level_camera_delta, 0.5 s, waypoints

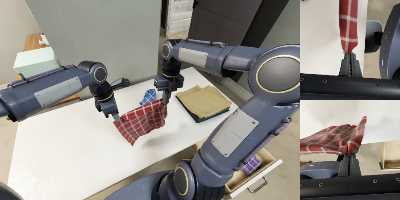R 70 460 400, -7 98 -20, 93 13 34, 2. L -137 481 320, 18 98 -10, 35 -16 -92, 2. Base. Head -26 49. Camera 1577, 0 75 66, 100 0 0

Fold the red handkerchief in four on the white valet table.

R437480487495496499498 L438479477495495498498 B500500500
